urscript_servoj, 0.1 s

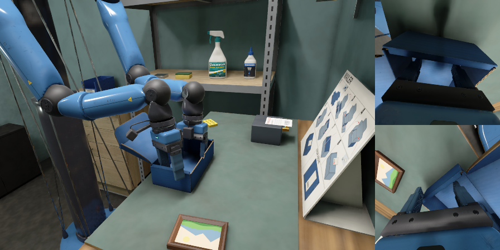R joints -17 18 83 -8 -93 -48, 562 -99 948, 19 -9 -98, -88 43 -21, 74. L joints -15 20 73 10 -89 -67, 541 49 906, 3 -19 -98, 99 13 0, 74. Torso joints 808. Base. Camera 896 -539 1320, -49 78 -39, 86 51 -5
servoj([-0.2975, 0.3141, 1.4534, -0.1382, -1.6174, -0.8304]) # right
rq_move(53) # right
servoj([-0.2662, 0.3447, 1.2801, 0.1755, -1.5540, -1.1698]) # left
rq_move(54) # left
set_torso([0.808])
set_base([0.000, 0.000, 0.0000])

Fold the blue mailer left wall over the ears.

servoj([-0.3059, 0.2697, 1.4886, -0.1755, -1.5350, -0.9266]) # right
rq_move(54) # right
servoj([-0.2616, 0.3502, 1.2241, 0.1798, -1.5064, -1.1819]) # left
rq_move(53) # left
set_torso([0.807])
set_base([0.000, 0.000, -0.0003])
